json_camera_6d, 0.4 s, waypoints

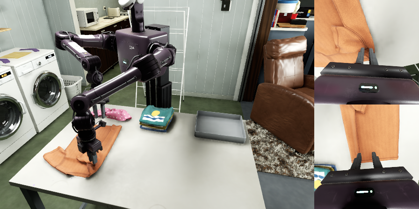R -311 63 1099, 6 97 25, -97 0 25, 32. L -286 246 902, 1 86 51, 80 30 -52, 14. Base. Camera 1513, -1 -86 -51
{"right": {"position": [-0.311, 0.063, 1.099], "rotation": [-0.238, 0.258, -0.936, -0.969, -0.003, 0.246], "gripper": 0.032}, "left": {"position": [-0.286, 0.246, 0.902], "rotation": [0.606, -0.409, 0.682, 0.795, 0.305, -0.524], "gripper": 0.014}, "base": [0.000, 0.000, 0.000]}

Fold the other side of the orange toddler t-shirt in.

{"right": {"position": [-0.311, 0.063, 1.099], "rotation": [-0.238, 0.257, -0.937, -0.969, -0.003, 0.246], "gripper": 0.032}, "left": {"position": [-0.287, 0.233, 0.895], "rotation": [0.607, -0.410, 0.681, 0.795, 0.304, -0.525], "gripper": 0.014}, "base": [0.000, 0.000, 0.000]}
